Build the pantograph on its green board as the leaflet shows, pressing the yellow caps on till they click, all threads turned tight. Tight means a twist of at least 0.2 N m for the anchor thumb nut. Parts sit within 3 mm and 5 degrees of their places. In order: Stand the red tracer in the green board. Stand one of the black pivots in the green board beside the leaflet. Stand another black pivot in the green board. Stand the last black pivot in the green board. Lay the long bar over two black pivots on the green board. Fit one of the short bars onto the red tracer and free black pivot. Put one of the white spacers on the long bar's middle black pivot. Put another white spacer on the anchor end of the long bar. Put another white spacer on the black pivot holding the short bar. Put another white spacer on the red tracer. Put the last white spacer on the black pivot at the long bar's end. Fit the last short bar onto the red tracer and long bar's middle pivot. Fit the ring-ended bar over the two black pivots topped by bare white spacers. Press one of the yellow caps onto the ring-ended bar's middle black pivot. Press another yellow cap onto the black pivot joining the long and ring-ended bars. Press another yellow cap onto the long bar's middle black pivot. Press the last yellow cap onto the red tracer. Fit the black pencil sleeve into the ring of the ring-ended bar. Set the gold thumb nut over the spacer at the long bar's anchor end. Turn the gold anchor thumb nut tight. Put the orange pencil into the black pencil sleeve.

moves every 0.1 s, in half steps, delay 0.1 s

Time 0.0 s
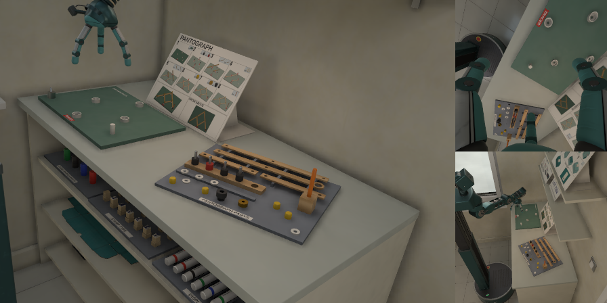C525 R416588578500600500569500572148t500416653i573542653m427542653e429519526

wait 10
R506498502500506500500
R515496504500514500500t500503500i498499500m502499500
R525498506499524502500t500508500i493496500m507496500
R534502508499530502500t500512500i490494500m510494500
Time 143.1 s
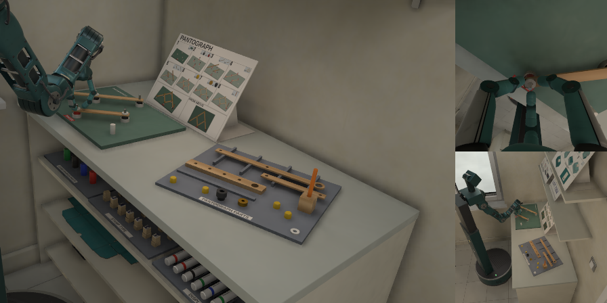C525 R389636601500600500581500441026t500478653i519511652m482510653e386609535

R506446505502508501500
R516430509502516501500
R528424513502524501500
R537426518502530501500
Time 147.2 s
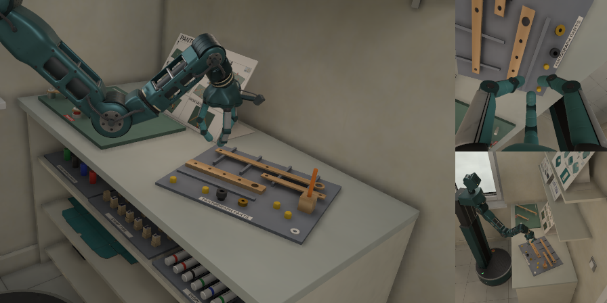C525 R509615507500600500432500427026t500478653i519511652m482510653e445598486

B500500457
R499498502 B500500465
B500500474
R500500503 B500500483
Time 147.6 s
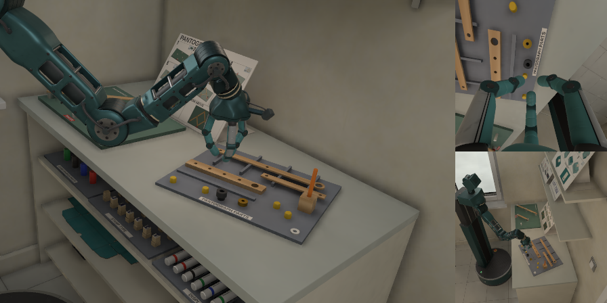C525 R512615491500600500424500435026t500478653i519511652m482510653e446598479

R499500504 B500500492
B506500498
B520500500
B535500500
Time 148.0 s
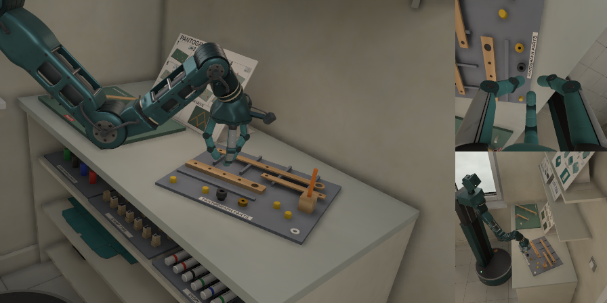C525 R512614487500600500422500437026t500478653i519511652m482510653e447598477

B543500500
R512508501 B542500500
B533500500
B517500501
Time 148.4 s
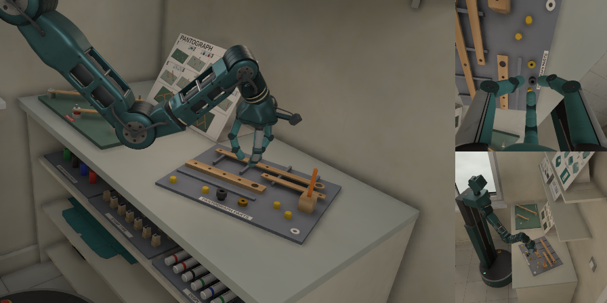C525 R530615491499600500422499437026t500478653i519511652m482510653e463598481

B503500507
B498500517
B499500522
B500500515
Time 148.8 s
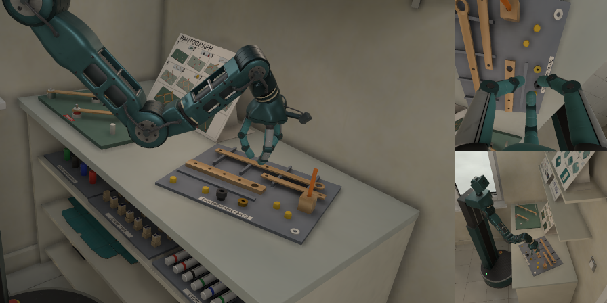C525 R532614495500600500423500436026t500478653i519511652m482510653e467598484

hold
hold
hold
hold
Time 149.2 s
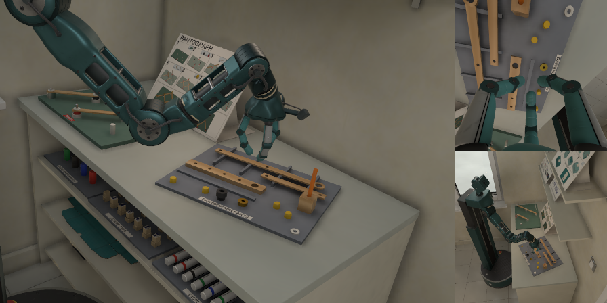C525 R533615499500600500425500434026t500478653i519511652m482510653e467598486

hold
hold
R502504501
R498514499e500514500
